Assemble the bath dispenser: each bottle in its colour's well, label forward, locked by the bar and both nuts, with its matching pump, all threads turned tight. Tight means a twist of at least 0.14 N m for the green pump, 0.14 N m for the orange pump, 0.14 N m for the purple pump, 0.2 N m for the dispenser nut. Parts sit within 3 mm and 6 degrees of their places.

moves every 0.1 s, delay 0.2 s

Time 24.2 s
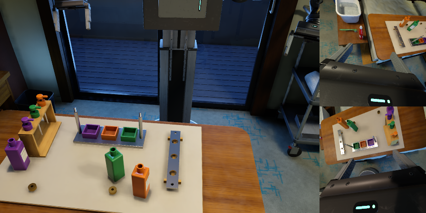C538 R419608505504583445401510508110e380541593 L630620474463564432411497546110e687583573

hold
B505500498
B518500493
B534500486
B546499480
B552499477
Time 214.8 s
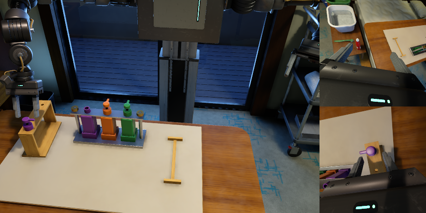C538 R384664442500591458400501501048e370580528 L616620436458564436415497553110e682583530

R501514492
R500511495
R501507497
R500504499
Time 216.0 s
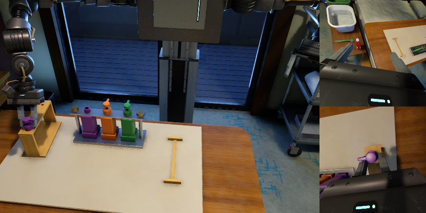C538 R384670439500591458400500500031e372582524 L616620436458564436415497553110e682583530

R500500500500500500490
hold
hold
hold
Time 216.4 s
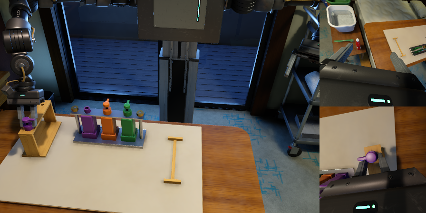C538 R384670439500591458400500500031e372582524 L616620436458564436415497553110e682583530

hold
R500496500
R500491500
R500483500
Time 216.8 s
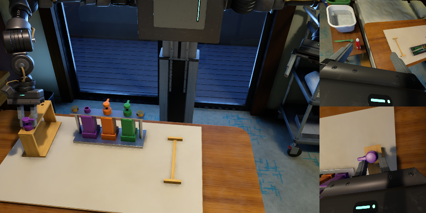C538 R384670439500591458400500500031e372582524 L616620436458564436415497553110e682583530

R500476501
R500470500
R501465500
R501462500e501481504
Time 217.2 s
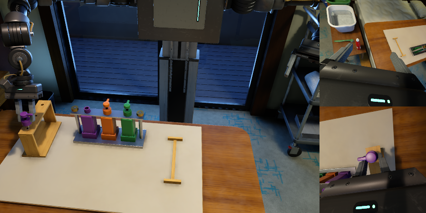C538 R384663439500591457400500500031e372580525 L616620436458564436415497553110e682583530

R501463500500499500500
R504466501500496500500
R510471503500491500500
R519476506500484500500
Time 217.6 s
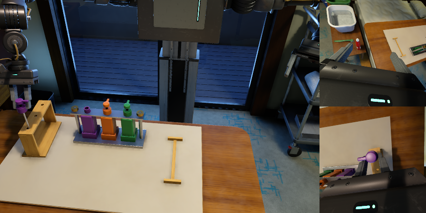C538 R385647439500590457400500498031e372572527 L616620436458564436415497553110e682583530

R526482510501477500500
R534487513501470500500
R539490514500465500500
R541492516500463500500
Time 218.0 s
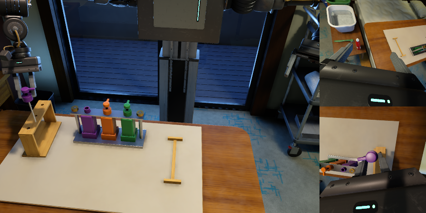C538 R394639443512591460405499470031e371570530 L616620436458564436415497553110e682583530

R541493517500462499500e503492497
R541493517500462499500
R541494517500463500500
R541496518501463500500
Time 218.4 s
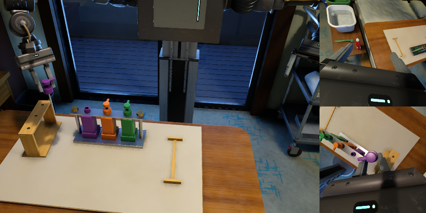C538 R410636450531591471432499427031e372567530 L616620436458564436415497553110e682583530

R539499518501463500500
R535501516501466499500
R529503514500471499500
R522503511500479500500
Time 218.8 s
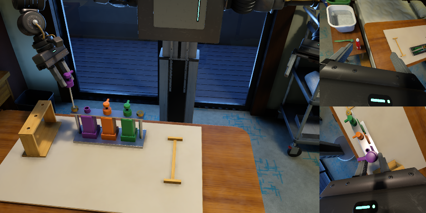C538 R424635456540591487470499405031e374565525 L616620436458564436415497553110e682583530

R514503507500487500500
R507501503500493500500
R502500501
hold
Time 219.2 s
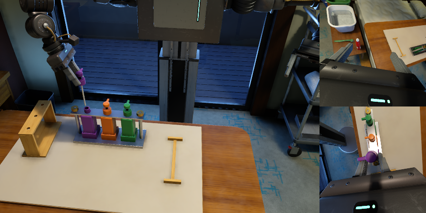C538 R432636460542591498497500400031e378563519 L616620436458564436415497553110e682583530

R499500500
hold
R500501500
R500503500
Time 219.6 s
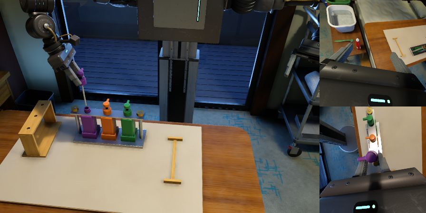C538 R432636460542591499497500400031e378563519 L616620436458564436415497553110e682583530

R500507500e500499500
R500513500500501500500
R499520500
R499528500
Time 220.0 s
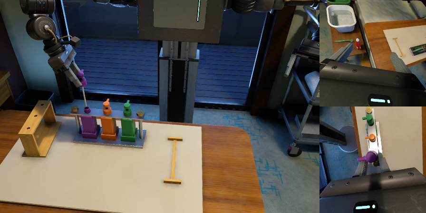C538 R432638460542591498497500400031e378563519 L616620436458564436415497553110e682583530

R499534500
R500537500
R500536500
R500533500
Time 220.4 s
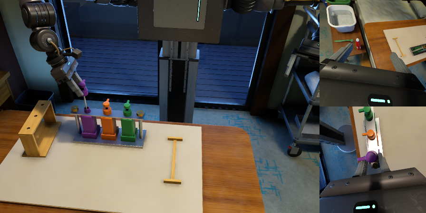C538 R432652460542591498496500400031e377570516 L616620436458564436415497553110e682583530

R500526501
R500518501
R500510501
R500504500
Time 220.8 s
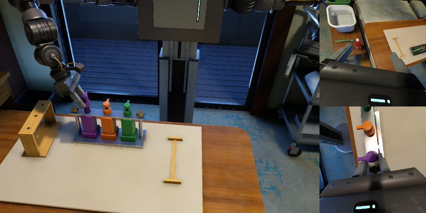C538 R432663460542591498496500400031e377575514 L616620436458564436415497553110e682583530

hold
hold
hold
R500500500
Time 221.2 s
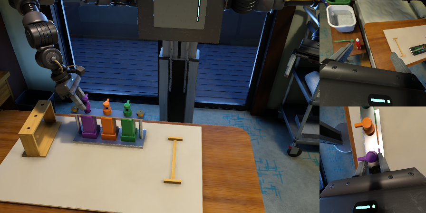C538 R432664460542591498496500400031e377576514 L616620436458564436415497553110e682583530

R500501500
R500502500
R500503500
R500504500
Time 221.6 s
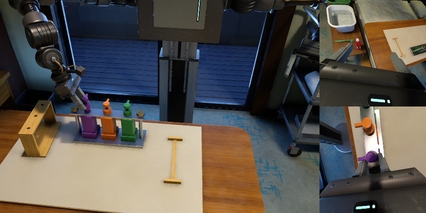C538 R432664460542591498496500400031e377576514 L616620436458564436415497553110e682583530

R500505500501500499500
R500505500
R500504500
R501503500
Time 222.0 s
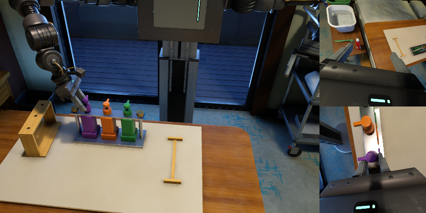C538 R432666460543590499496501400031e378577513 L616620436458564436415497553110e682583530

hold
hold
hold
R500501500500508500500
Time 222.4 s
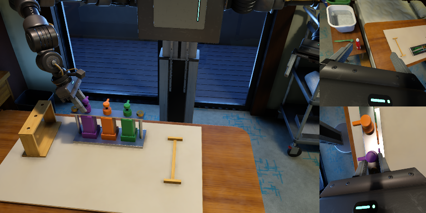C538 R432666460543590499496501400031e378577513 L616620436458564436415497553110e682583530

R500501500500516500500
R500501501500521500500e491503516
R500501501500522500500
R499501501500522500500
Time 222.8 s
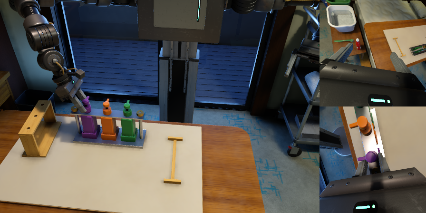C538 R432666460542590493483500401031e376578515 L616620436458564436415497553110e682583530

R500501500500522500500
R500501500500522500500
R500501500500521500512
R500501500500514500500
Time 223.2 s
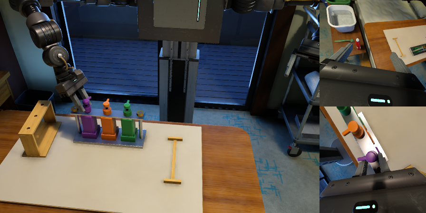C538 R432666460537590479451500413031e373580522 L616620436458564436415497553110e682583530

hold
hold
R499499500
R497494502
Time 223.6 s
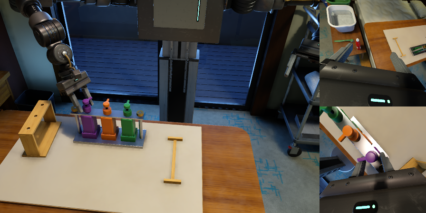C538 R432667460534590475441500419043e372581523 L616620436458564436415497553110e682583530

R495488503500500500525
R494485504
R495485504
R497490503
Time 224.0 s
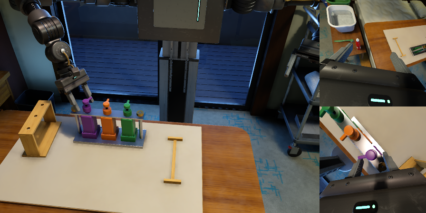C538 R431664461534590475441500419064e372580524 L616620436458564436415497553110e682583530

R500495501501496501500
R506501496504480507500e513485471
R510503492506462514500e529475445
R509502492506452519500
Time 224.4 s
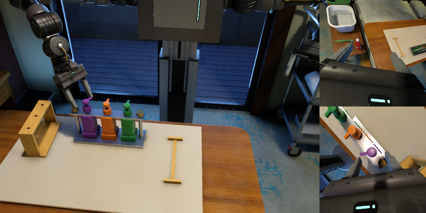C538 R430660462534591477444500417068e371579527 L616620436458564436415497553110e682583530

R505502496504450521500
R502501500501450522500
R499501502498449521482
R499500501496450513500e523484479
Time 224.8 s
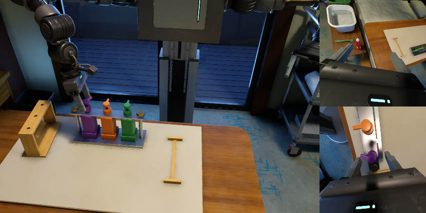C538 R433662460513599501514499401068e388567502 L617621436458564436415497553110e682583530

R499501500497453506460
R499501500499469502460
R500500500500486500466
hold
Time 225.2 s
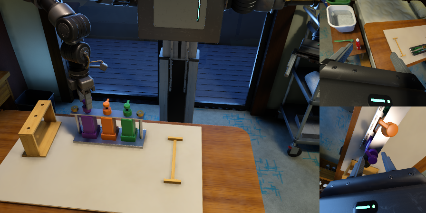C538 R433662460500600500568500426035e394563497 L616620436458564436415497553110e682583530

hold
hold
R500500500500500500492
hold
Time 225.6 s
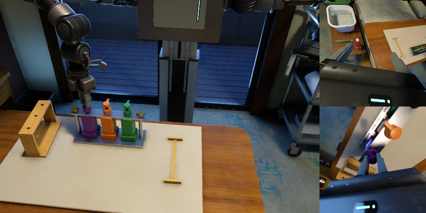C538 R433662460500600500570500428022e394562497 L616620436458564436415497553110e682583530

hold
R500500500500523500500
R500500500500546500500
R500500500500558500500
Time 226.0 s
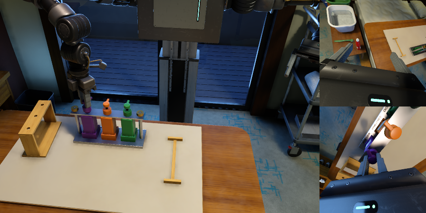C538 R433662460500600500563500422022e394563497 L616620436458564436415497553110e682583530

R500500500500559500500e498504501
R500500500499559500500
R500500500499559500500
R500500500499560500500
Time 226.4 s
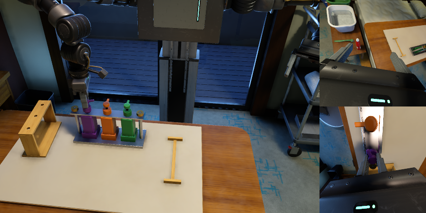C538 R433662460500600500488500401022e393565497 L616620436458564436415497553110e682584530

R500500500500559500500e499502500
R500500500500560500500
R500500500500559500500
R500500500500560500500
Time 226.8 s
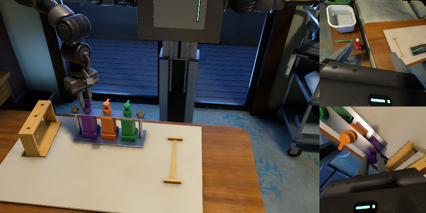C538 R433662460500600501420500440022e392567497 L616620436458564436415497553110e682583530

R500500500500559500500
R500500500500559500500e499504500
R500500500500560500500
R500500500500559500500
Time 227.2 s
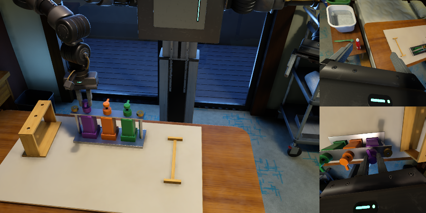C538 R433662460500600501402500517022e391570497 L616620436458564436415497553110e682583530

R500500500500559501500
R500500500500560500500e500501500
R500500500499559500500e502493500
R500500500499559500500
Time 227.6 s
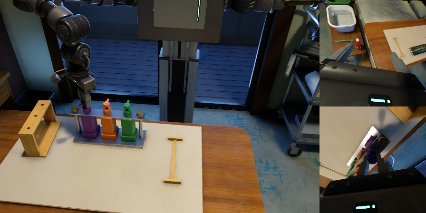C538 R433662460500600501437499577022e390571497 L616620436458564436415497553110e682583530

R500500500500559500500e501499500
R500500499500560500500
R500500499500559500500
R500500500500559500500e500499500
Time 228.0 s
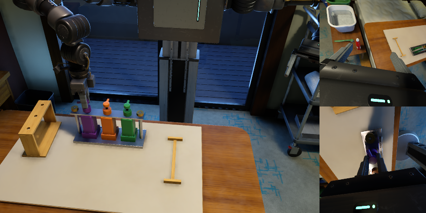C538 R433662460500600500513500599022e391570497 L616620436458564436415497553110e682583530

R500500500499560500500e502493500
R500500500499560500500
R500500500500559500500
R500500500500559500500
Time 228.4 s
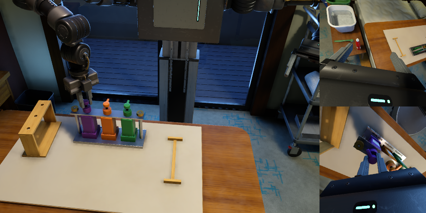C538 R433663460500600500586500551022e391570497 L616620436458564436415497553110e682583530

R499500500500556500518e498503501
R499500500500537500500
R500500500500516500500
hold
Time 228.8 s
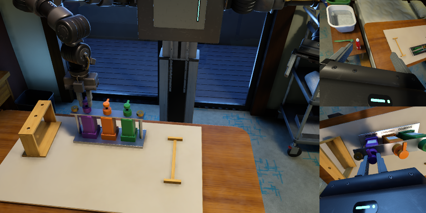C538 R433663460500600500598500483025e390571497 L616620436458564436415497553110e682583530

hold
hold
R500500500500496500528
R500499500500479500500
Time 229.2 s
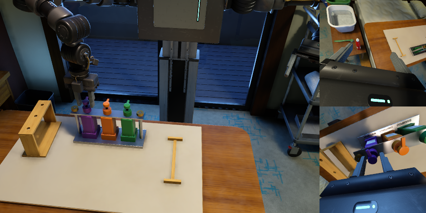C538 R433663460500600500598500480040e390572497 L616620436458564436415497553110e682583530

R500499500500460500500
R500500500500448500500e501495500
R500500501500445500500
R500500501500445500500
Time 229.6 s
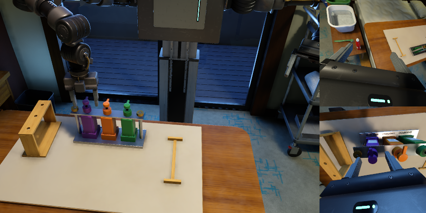C538 R433663460500600500597500525068e390571497 L616620436458564436415497553110e682583530

R500500501500445500500e503493499
R500500500500446500500
R500499499500445500500
R500499500500445500500
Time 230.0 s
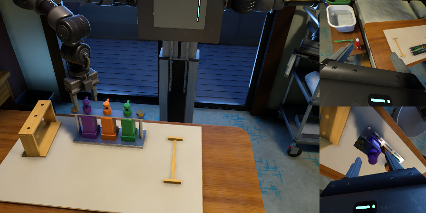C538 R433663460500600500555500584068e391568497 L616620436458564436415497553110e682583530

R500499500500445500500
R500500500500445500500e504494498
R500500500500444500500
R500499500500444500500
